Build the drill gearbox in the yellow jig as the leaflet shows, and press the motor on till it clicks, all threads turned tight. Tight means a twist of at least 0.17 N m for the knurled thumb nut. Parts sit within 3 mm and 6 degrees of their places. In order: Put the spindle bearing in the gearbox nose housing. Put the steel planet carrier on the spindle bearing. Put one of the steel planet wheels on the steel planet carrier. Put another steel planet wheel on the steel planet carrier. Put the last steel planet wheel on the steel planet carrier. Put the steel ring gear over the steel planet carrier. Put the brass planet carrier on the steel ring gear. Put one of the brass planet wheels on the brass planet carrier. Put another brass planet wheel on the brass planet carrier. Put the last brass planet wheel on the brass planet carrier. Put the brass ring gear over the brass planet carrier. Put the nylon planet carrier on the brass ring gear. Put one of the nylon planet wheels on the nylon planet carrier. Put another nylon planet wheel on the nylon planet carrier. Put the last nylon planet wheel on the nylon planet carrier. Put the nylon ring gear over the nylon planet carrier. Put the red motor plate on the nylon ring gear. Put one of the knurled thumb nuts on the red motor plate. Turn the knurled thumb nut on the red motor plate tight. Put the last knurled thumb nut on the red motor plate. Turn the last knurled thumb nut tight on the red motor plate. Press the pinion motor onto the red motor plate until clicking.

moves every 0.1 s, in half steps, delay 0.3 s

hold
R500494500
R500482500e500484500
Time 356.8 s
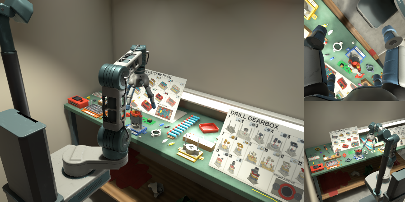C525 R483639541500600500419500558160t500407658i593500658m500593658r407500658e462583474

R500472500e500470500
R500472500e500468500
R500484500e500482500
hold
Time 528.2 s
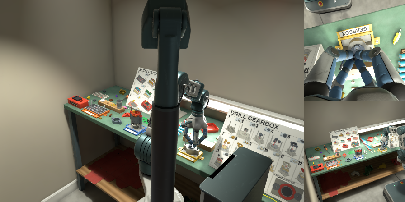C525 R556684513500600500512500599012t500484657i516500657m500515658r485500658e518584462

hold
hold
hold
hold
Ri499500500r501500500
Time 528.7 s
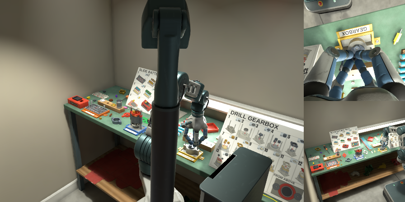C525 R556684513500600500512500599012t500484657i516500657m500515658r485500658e518584463

Ri499500500m500501500r501500500
Rt500498500i502500500m500502500r498500500
Rm500502500
Rt500498500i502500500
Rt500499500r499500500
R502498500t500501500i501500500
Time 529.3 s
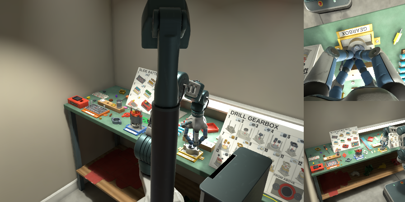C525 R556684513500600500512500599013t500483657i516500658m500516658r484500658e518584463

R500494500t500501500
R500486500m500502500r498500500
R500476500t500499500
R500462500r499500500
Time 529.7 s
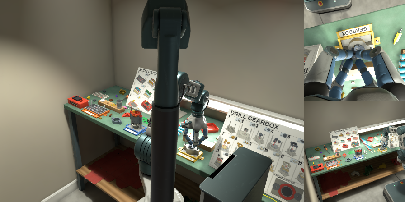C525 R556684513500600500512500599016t500482657i518500658m500517658r483500658e519584463

R500446498
R500436498
R500432500
R500448500
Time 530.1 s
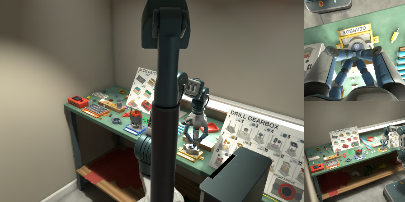C525 R556679513500600500512500599018t500482657i518500657m500518658r481500658e517583461

R500474500
hold
hold
hold
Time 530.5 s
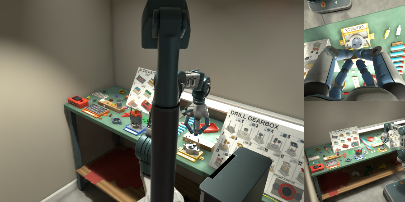C525 R556667513500600500512500599018t500482657i518500657m500519658r481500658e515581457

R506494506
R512488514
R517482521
R519480523
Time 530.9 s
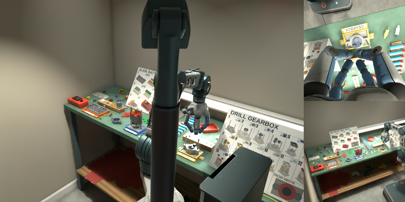C525 R556666513500600500512500599018t500482657i518500657m500519658r481500658e515581457

R517482521
R514488514
R506494506
R502498502
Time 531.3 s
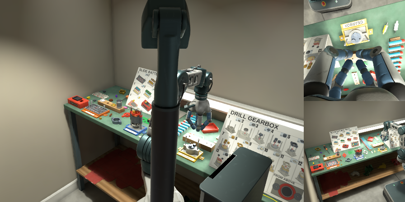C525 R559662517500600500512500599018t500482657i518500657m500519658r481500658e518582460

hold
hold
Rt500496502i506500502m500504501r495500502
Rt500478507i530500507m500521506r470500507
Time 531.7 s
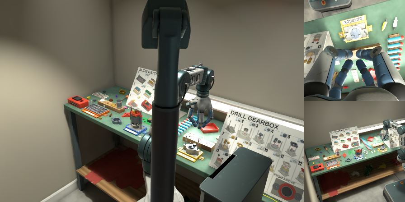C525 R561661519500600500512500599018t500482657i518500657m500519658r481500658e520583461

Rt500452507i570500502m500548507r430500501
Rt500442501i587500487m500564500r413500486
Rt500448493i576500474m500555494r424500474
hold
Ri521500485
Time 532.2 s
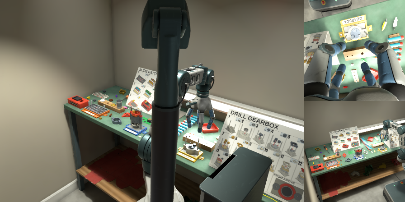C525 R561661519500600500512500599083t500447665i563500665m500549665r437500665e520583461

Rr492500493
hold
R494498498500496500500t500512500i501500499m500489499
R484496492500492500500
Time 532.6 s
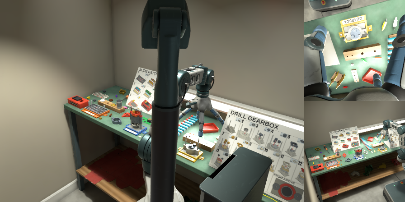C525 R561661519500600500512500599160t500407658i622500640m500592658r378500640e520583461

R471492481500484500500t500511499m500490499
R459488473500478500500t500510499m500489499
R449484466500472500500t500512500m500488500
R441482460500468500500t500513500m500488500
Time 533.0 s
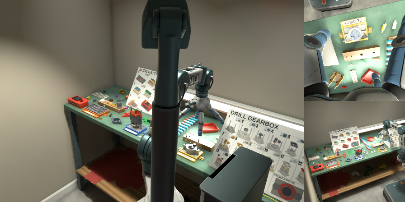C525 R560660518500600500509500600149t500416658i624500638m500585658r376500638e519582460

R437482458500466500500t500513500m500487500
R437482458498466500500t500512500m500488500
R443484460498470500500t500512500m500488500
R453486467498474500500t500512500m500488500
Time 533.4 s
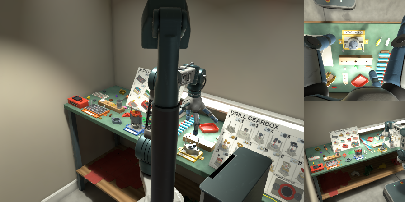C525 R548657510500600501486499599119t500432657i624500638m500570657r376500638e510579452

R463488473498480502500t500512500m500488500
R473490481498486502500t500512492m500488500
R484494488500492500500t500512483m500488491
R492498494500496500500t500513473m500488483
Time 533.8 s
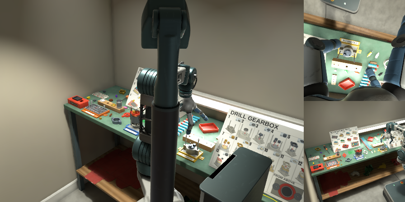C525 R537654503501600501466500594089t500448657i624500638m500556657r376500638e501577442

Rt500512479m500486472
Rt500511487m500488477
Rt500510496m500490486
Rt500506499m500491495
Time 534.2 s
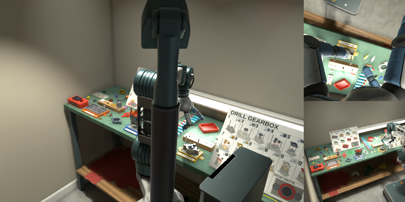C525 R534653500500600500461500592056t500465635i624500638m500540646r376500638e498577438

Rt500505499
Rt500503500m500494499 B504500501
Rt500501500m500499499r501500501 B510500502
Rt500501500i499500501m500499499r502500502 B516500502
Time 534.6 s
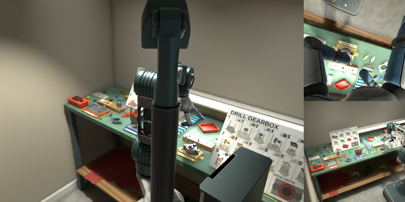C525 R534653500500600500461500592032t500476628i624500638m500527628r376500638e498577438

R500500502r501500501 B522500503
Rm500499500r501500501 B528500504
Ri499500501r502500502 B533500504
B539500505
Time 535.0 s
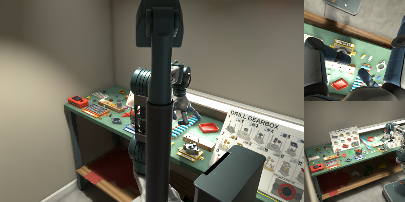C525 R530653504500600500460500592027t500478628i624500639m500524627r377500639e495577441

Ri501500499r498500499 B545500506
Ri500500499r499500499 B549500506
Ri501500499m500498500r498500498 B553500506
Ri501500499 B558501507
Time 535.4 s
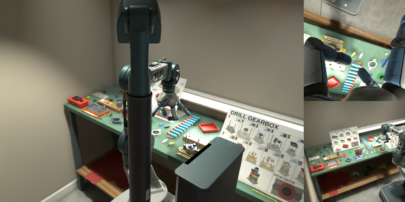C525 R517653515500600500459500591026t500479627i623500639m500523627r379500640e484577450

B562501508
B565501507
B567500506
B569500507
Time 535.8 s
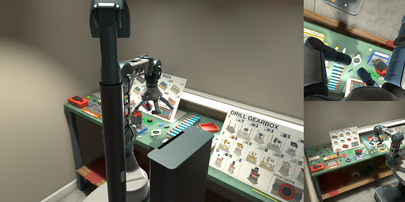C525 R496653531500600500457500590024t500479627i624500638m500522627r377500638e466577466

B570501508
B572501509
B572501507
B572500507
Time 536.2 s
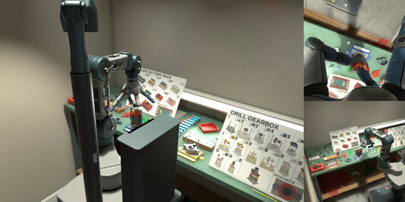C525 R471653551500600500455500590024t500479627i624500638m500521627r376500638e442577484

B571500508
B570501508
B569501509
B567500507
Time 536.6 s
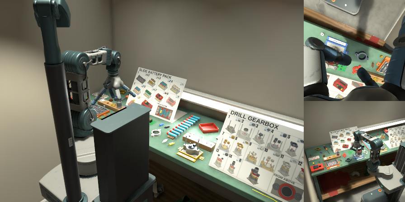C525 R447653569500600500453500588024t500479627i624500638m500521627r376500638e416577504

B563500506
B560500507
B556501507
B552500506
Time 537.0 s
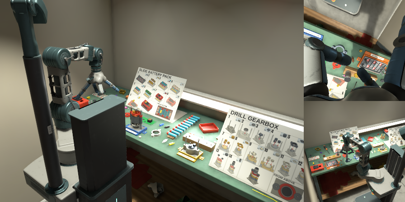C525 R420653587500600500451500587024t500479627i624500638m500521627r376500638e391577522

B548500505
B543500504
B537500505
B532500504
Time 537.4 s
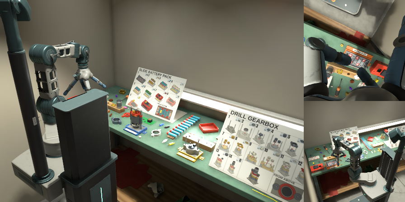C525 R395653604500600500450500586024t500479627i624500638m500521627r376500638e370577536

B526500504
B520500503
B514500502
B507500501
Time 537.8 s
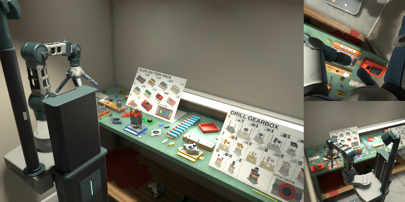C525 R381653613500600500448500586024t500479627i624500638m500521627r376500638e355577546

B502500499
B500500494
B500500487
B500500479
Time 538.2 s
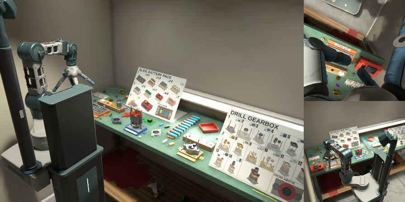C525 R376653616500600500448500585024t500479627i624500638m500521627r376500638e350577549

B500500473
B500500467
B500500461
R502500500 B500500455
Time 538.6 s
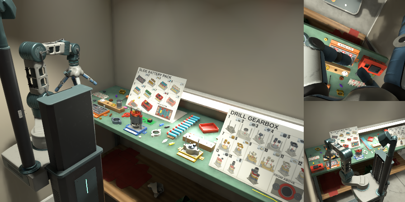C525 R381653616500600500452500588024t500479627i624500638m500521627r376500638e351577550

B500500450
B500500445
B500500439
B500500435
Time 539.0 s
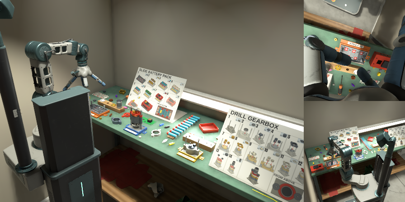C525 R395653615500600500463500593024t500479627i624500638m500521627r376500638e357577553

B500500431
B499500428
B499500424
B500500421
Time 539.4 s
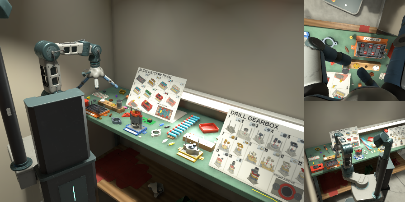C525 R416653610500600500481500598024t500479627i624500638m500521627r376500638e367577557

B501500419
R500500500 B500500417
B500500416
R501500497500502500500 B500500416
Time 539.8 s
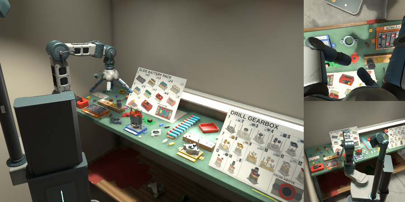C525 R440653598500600500505500600024t500479627i624500638m500521627r376500638e379577558

R500500500 B500500417
B500500417
B500500418
B500500419
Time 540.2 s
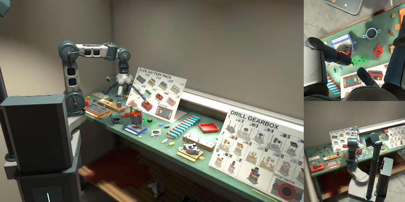C525 R460653582500600500527500596024t500479627i624500638m500521627r376500638e393577556

B500500422
B500500425
B500500429
B500500433
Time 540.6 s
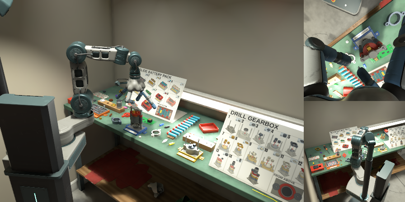C525 R479653556500600500553500585024t500479627i624500638m500521627r376500638e406577551

B500500437
B500500442
R499500502 B500500447
B500500453
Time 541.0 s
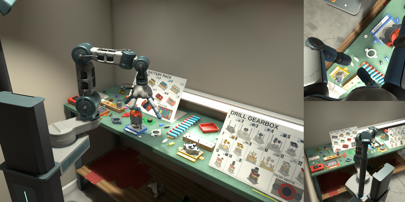C525 R488653534500600500570500571024t500479627i624500638m500521627r376500638e416577544

B500500458
B500500464
R500500500500498500500 B500500471
B500500478
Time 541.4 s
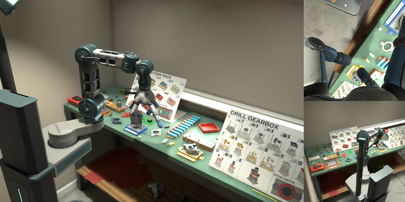C525 R491653517500600500580500559024t500479627i624500638m500521627r376500638e422577537

R500500502 B500500484
B500500490
B502500497
B512500500
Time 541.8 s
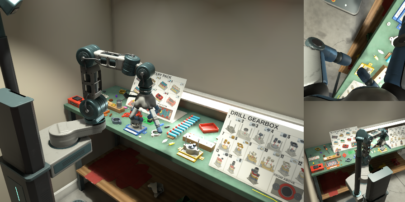C525 R492653508500600500584500554024t500479627i624500638m500521627r376500638e425577533

B528500501
B541500501
B545500501
B541500500
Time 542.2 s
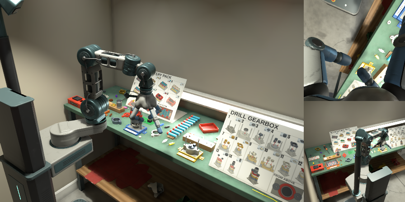C525 R494653508500600500585500552024t500479627i624500638m500521627r376500638e427577534

R498498498 B529500500
B513500500
hold
hold
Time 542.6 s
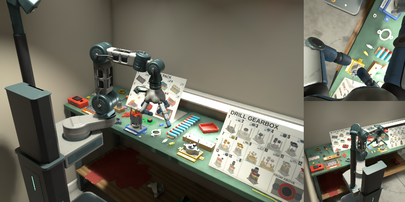C525 R505653524500600500585500552024t500479627i624500638m500521627r376500638e437577549

hold
hold
hold
hold
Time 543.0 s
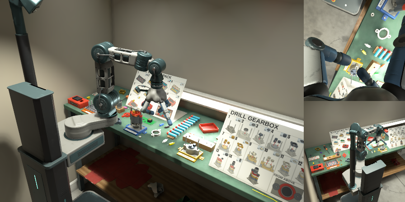C525 R506653525500600500585500552024t500479627i624500638m500521627r376500638e439577552

hold
R495502517500498500500
R487506536500496500500
R479510559500494500500
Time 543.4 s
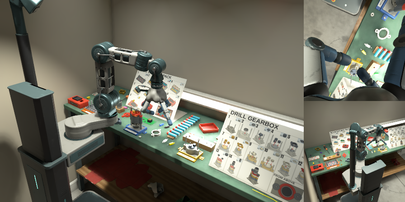C525 R506653525500600500585500552024t500479627i624500638m500521627r376500638e439577551

R473512574500492500500
R464512587500492500500
R458512598500490500500
R453514603500490500500
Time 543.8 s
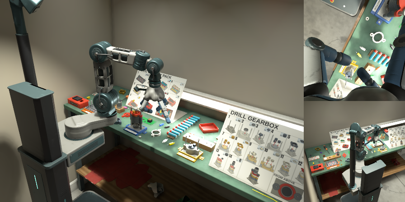C525 R503654534500600500584500555024t500479627i624500638m500521627r376500638e435577554

R451514601500488500500
R449514601500488498500
R448514598500490498500
R444514598500490498500
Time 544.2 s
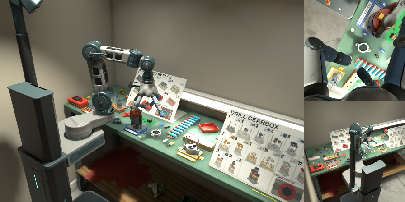C525 R494657555501600499580500561024t500479627i624500638m500521627r376500638e424578561

R440514595500490498500
R439514593499488496500
R437514592499490496500
R435514592499490496500
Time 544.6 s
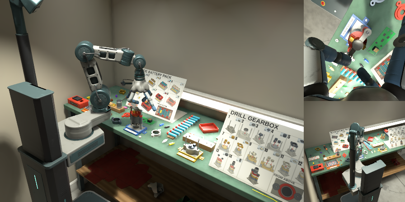C525 R482660575503600499575499567024t500479627i624500638m500521627r376500638e412579564

R435516590499490496500
R434518588499488496500
R430518587499488496500
R428518587499490496500
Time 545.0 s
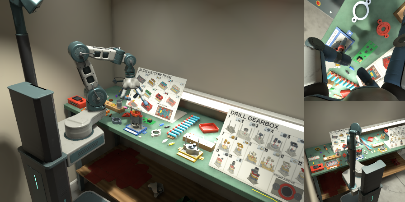C525 R469663594506600497569498572024t500479627i624500638m500521627r376500638e404580564

R428518585498490498500
R428520583498490498500
R426522582499490496500
R424522582499488496500
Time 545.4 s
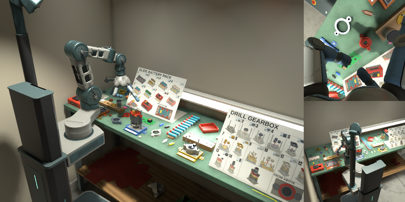C525 R454667613510599496564497577024t500479627i624500638m500521627r376500638e401578566

R424522582499488496500
R425524580498488498500
R423526578498488498500
R423528578498488498500
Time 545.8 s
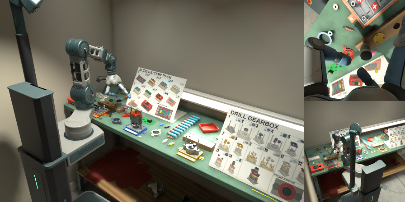C525 R438672630513599494558497582024t500479627i624500638m500521627r376500638e400577574

R423528578498488500500
R423528576498488500500
R424530574500488500500
R424530572500488502500
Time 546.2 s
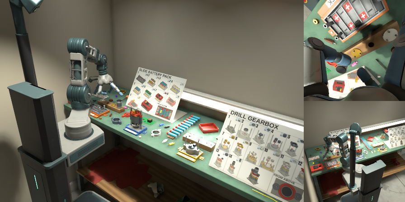C525 R422677646516598493551498586024t500479627i624500638m500521627r376500638e398579588

R431528569500488502500
R441526558500488502500
R451522546500490502500
R463516534500492500500
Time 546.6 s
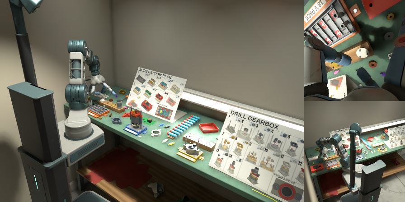C525 R406683662516598493543500590024t500479627i624500638m500521627r376500638e392583603

R475510526
R487506514502498500500
R497502504
hold
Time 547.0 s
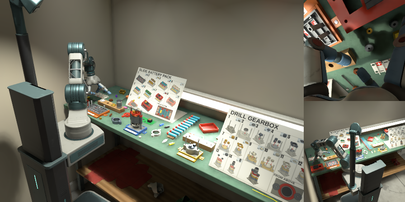C525 R396688671517598493537501593024t500479627i624500638m500521627r376500638e387589612

hold
hold
R503514505
R505526507500502500500
R505530507
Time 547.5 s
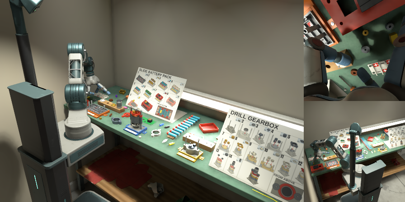C525 R395688672517598493537500593024t500479627i624500638m500521627r376500638e386590613

R502526502
R500522500
R500522498
R500516500
